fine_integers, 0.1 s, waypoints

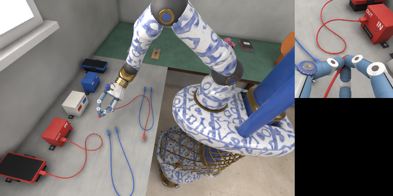R 544 167 891, 37 76 -54, 75 -59 -32, 3, tips 0 -8 145, 8 4 148, -8 8 146. Base. Camera 297 497 1447, 9 -64 -76, -98 -19 5
54369,16670,89052,-21397,-8215,-9203,298,0,-810,14487,757,435,14764,-838,809,14571,0,0,0

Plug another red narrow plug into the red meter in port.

56563,18293,88658,-20984,-3820,-9451,0,0,-47,14037,538,351,14667,-133,114,14130,28,4,-6
